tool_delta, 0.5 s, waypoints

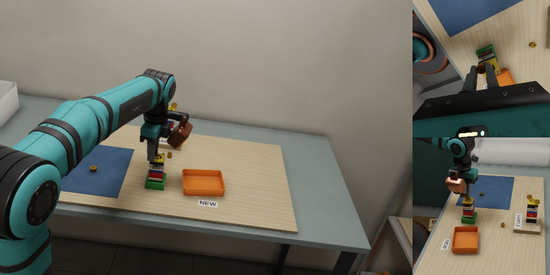R -68 696 975, 1 100 0, 21 -1 98, 19. Camera 1652, 7 53 84, 99 -13 0

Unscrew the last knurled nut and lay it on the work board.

R500500499501500356481
